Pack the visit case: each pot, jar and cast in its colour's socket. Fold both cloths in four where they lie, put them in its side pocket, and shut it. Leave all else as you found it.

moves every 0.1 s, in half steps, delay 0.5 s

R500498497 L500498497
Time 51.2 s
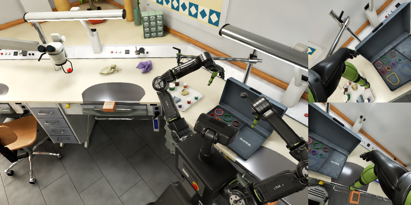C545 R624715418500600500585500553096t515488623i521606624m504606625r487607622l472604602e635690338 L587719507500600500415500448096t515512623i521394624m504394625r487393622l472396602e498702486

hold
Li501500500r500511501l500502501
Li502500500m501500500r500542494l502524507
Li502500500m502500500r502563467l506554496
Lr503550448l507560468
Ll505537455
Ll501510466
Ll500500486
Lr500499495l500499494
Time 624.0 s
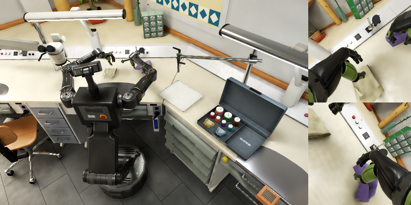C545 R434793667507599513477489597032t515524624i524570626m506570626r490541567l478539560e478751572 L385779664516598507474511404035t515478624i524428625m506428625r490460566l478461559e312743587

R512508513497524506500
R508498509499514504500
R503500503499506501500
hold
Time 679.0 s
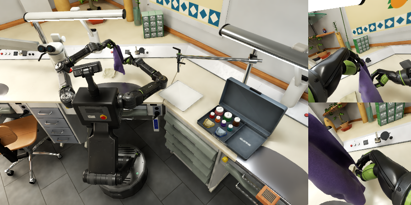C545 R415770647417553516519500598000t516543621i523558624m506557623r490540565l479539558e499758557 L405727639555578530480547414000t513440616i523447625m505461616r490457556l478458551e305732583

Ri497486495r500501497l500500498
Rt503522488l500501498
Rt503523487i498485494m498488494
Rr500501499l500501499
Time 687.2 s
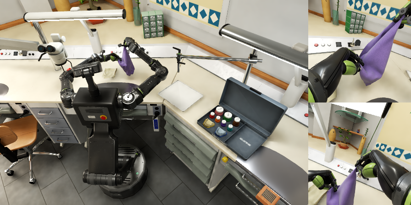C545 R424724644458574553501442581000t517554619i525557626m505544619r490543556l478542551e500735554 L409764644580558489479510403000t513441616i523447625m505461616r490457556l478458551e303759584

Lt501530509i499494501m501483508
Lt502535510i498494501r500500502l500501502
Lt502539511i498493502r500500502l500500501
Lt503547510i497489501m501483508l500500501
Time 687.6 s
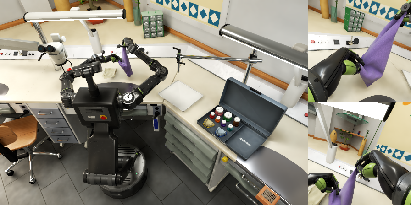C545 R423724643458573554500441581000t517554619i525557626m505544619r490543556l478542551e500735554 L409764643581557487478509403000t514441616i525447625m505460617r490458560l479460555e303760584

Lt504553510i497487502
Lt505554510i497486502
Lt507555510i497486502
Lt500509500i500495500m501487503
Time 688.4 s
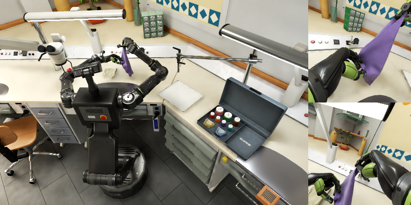C545 R423724643458573554500441581000t517554619i525557626m505544619r490543556l478542551e500735554 L409764643581557487478509403039t519492626i521432626m506444624r490460566l479461560e303760584

hold
Lt500505500i500495500m500495500
hold
hold
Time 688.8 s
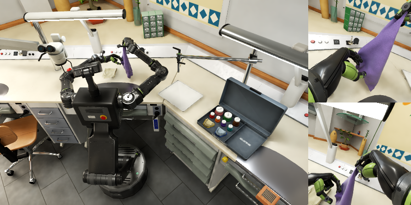C545 R423724643458573554500441581000t517554619i525557626m505544619r490543556l478542551e500735554 L409764643581557487478509403026t515474624i523433625m506433625r490460566l479461560e303760584

hold
L497498497499500499500
L486502495
L471506493499500499500i500501500
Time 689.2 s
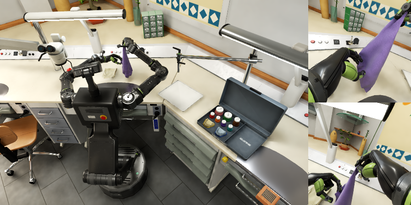C545 R423724643458573554500441581000t517554619i525557626m505544619r490543556l478542551e500735554 L409764643581557487478509403033t515477624i524429625m506429625r490460566l479461560e303760584

L464508492497500497500
L463510491t500498500m500501500
L465510491499500499500t500499500
L465508491497500497500
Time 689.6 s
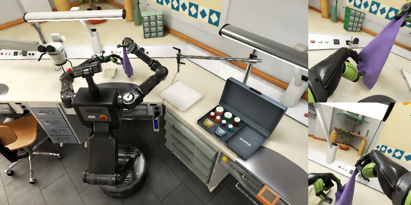C545 R423724643458573554500441581000t517554619i525557626m505544619r490543556l478542551e500735554 L408765643581557486478508403035t515478624i524428625m506428625r490460566l479461560e302760583

L465508491
L464508492499500499500t500499500m500501500
L465510491496502499500t500499500i500501500
L465512491
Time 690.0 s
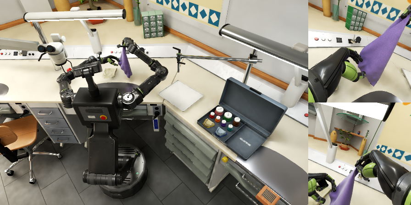C545 R423724643458573554500441581000t517554619i525557626m505544619r490543556l478542551e500735554 L401767641582556486478507403033t515477624i524429625m506429625r490460566l479461560e296762580

L466510493496500499500
L470508492e479502484
L481504494e485498490
hold
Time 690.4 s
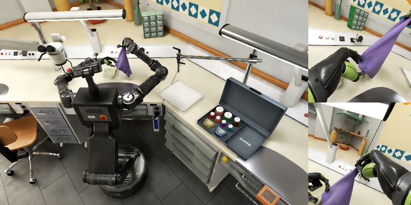C545 R423724643458573553500441581000t517554619i525557626m505544619r490543556l478542551e500735554 L394769640583554484478505403032t515476624i524429625m506429626r490460566l479461560e290764576

L500498497
hold
hold
hold
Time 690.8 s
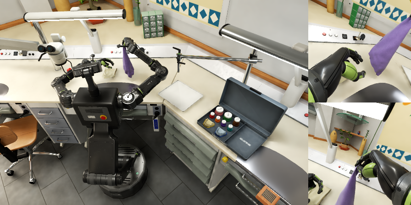C545 R423724643458573554500441581000t517554619i525557626m505544619r490543556l478542551e500734554 L387771639583553483478503403031t515476624i524430625m506430625r490460566l479461560e286765573

L503496497
hold
hold
hold
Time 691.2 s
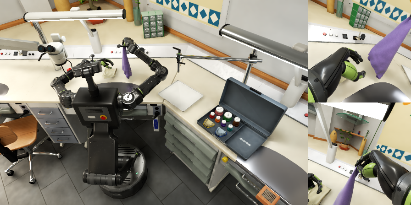C545 R423724643458573554500441581000t517554619i525557626m505544619r490543556l478542551e500735554 L387771639583553483478503403031t515476624i524430625m506430625r490460566l479461560e286765573

hold
hold
hold
hold
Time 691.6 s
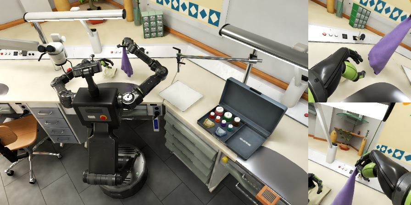C545 R423724643458573554500441581000t517554619i525557626m505544619r490543556l478542551e500735554 L388771639583553483478503403031t515476624i524430625m506430625r490460566l479461560e286765573

hold
hold
hold
hold
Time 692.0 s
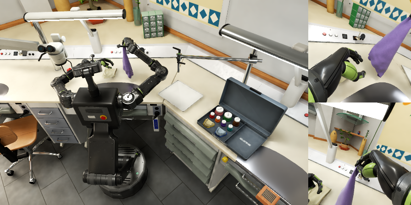C545 R423724643458573554500441581000t517554619i525557626m505544619r490543556l478542551e500735554 L388771639583553483478503403031t515476624i524430625m506430625r490460566l479461560e286765573

hold
hold
hold
hold
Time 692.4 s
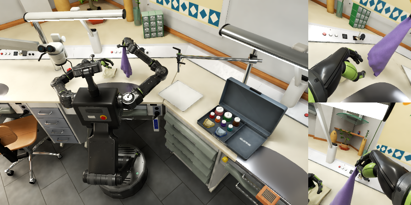C545 R423724643458573554500441581000t517554619i525557626m505544619r490543556l478542551e500735554 L388771639583553483478503403031t515476624i524430625m506430625r490460566l479461560e286765573

hold
hold
hold
hold
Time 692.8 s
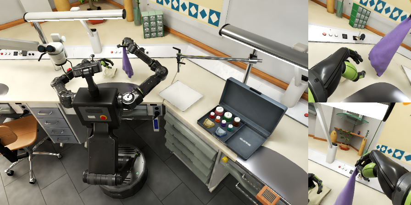C545 R423724643458573554500441581000t517554619i525557626m505544619r490543556l478542551e500735554 L388771639583553483478503403031t515476624i524430625m506430625r490460566l479461560e286765573

hold
hold
hold
hold
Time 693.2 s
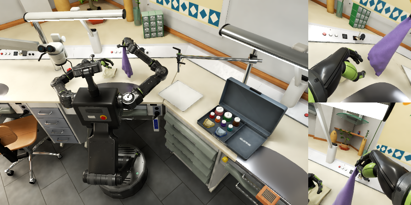C545 R423724643458573554500441581000t517554619i525557626m505544619r490543556l478542551e500735554 L388771639583553483478503403031t515476624i524430625m506430625r490460566l479461560e286765573

hold
hold
hold
hold
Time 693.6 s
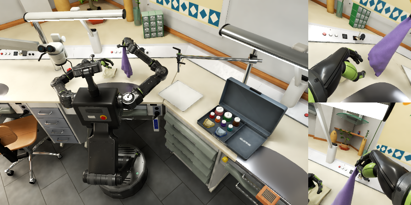C545 R423724643458573554500441581000t517554619i525557626m505544619r490543556l478542551e500735554 L388771639583553483478503403031t515476624i524430625m506430625r490460566l479461560e286765573

R501498499499504501500 L501498496500498500500
R501498499497508503500 L501498493500494500500
R501496499497512503500e493490505 L502498491500490500500
R501494501496514504500 L502498489500488500500
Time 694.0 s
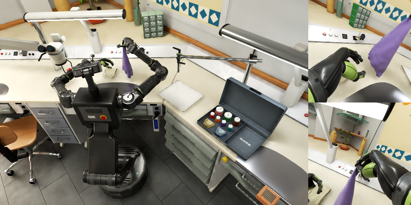C545 R423724643458573554500441581000t517554619i525557626m505544619r490543556l478542551e500735554 L388771639583553483478503403031t515476624i524430625m506430625r490460566l479461560e286765573

R501496501496516504500 L502500489499488501500
R503498503495518503500 L502498489499488501500m500501500
R501498501493518505500 L502498489499488501500
R501496501495518506500 L504500487499486501500
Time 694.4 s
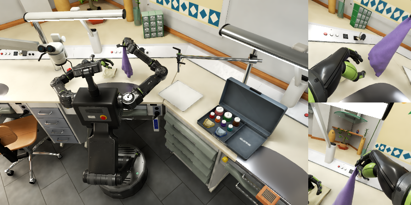C545 R424724643460573555505442582000t517554619i525557626m505544619r490543556l478542551e499734555 L388771638584553486482503402031t515476624i524430625m506430625r490460566l479461560e285764573

R503496503496518504500 L505500488499486501500
R503496503495518503500 L505498488500488503500
R503496503493518505500 L505498488500488503500
R503498503495518506500 L504498487500486500500t500499500m500501500
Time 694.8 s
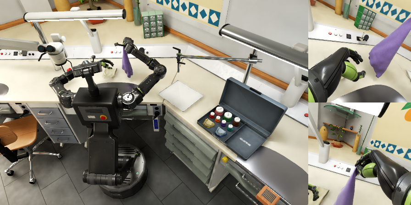C545 R424724644464575556518446583000t517554619i525557626m505543619r490543556l478542551e496732557 L388771636584554493491502400031t515476624i524430625m506430625r490460566l479461560e284763572

R503498503496518504500 L504498487500486500500i500501500m500500499
R501496501495518503500e482482508 L504498487499488501500m500499500e504500504
R501496501495518503500 L505500488499488501500m500499500e506498505
R501496501495518503500 L504500490499488501500
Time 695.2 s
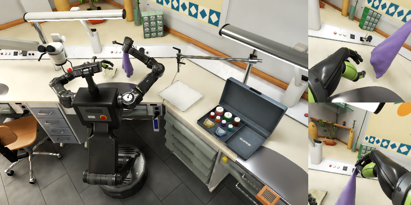C545 R425723645469576558530451581000t517554619i525558626m505543619r490543556l478542551e493730559 L389771634584555501501502400031t515476624i524430625m506431625r490460566l479461560e284764572

R503496503495518506500 L504498490499486501500
R503496503495518506500 L504498487499486501500t500499500
R503498503495518503500 L505498488501488501500t499500500m500501500
R503498503495518503500 L505498488501488501500
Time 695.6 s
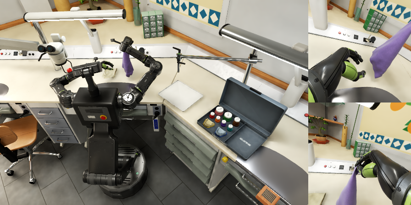C545 R426723646474577558543455578000t517554619i525558626m505543619r490543556l478542551e489726561 L390772632583555509510501401030t515475624i524431625m506430625r490460566l479461560e285765572

R503496503496518504500 L504500487499486501500t500501500
R503496503495516506500 L504500487499486501500
R503496503493516505500 L506500487499488501500
R504496501495518503500 L505498488499488501500
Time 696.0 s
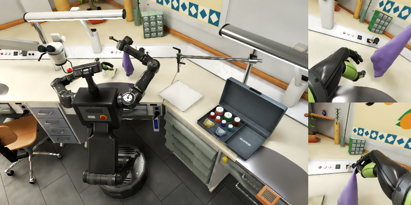C545 R427723647480579558554460574000t517554619i525558626m505543619r490543556l478542551e484724564 L391772631581556517520501402029t515475624i524431625m506430625r490460566l479461560e287766573

R504496501496518504500 L504498490499490501500
R503496503496518504500
R503496503493518505500 L501498496500498500500
R503498503493518505500
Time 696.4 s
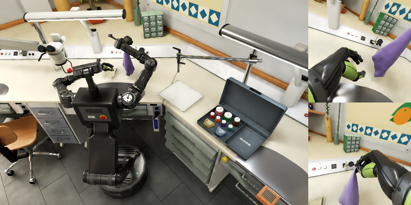C545 R427723649484580557565465568000t517554619i525558626m505543619r490543556l478542551e480722566 L391772629579557525530500405030t515476624i524431625m506431625r490460566l479461560e290767575

R501498501497514503500
R501496499499508501500 L501498499
hold
hold
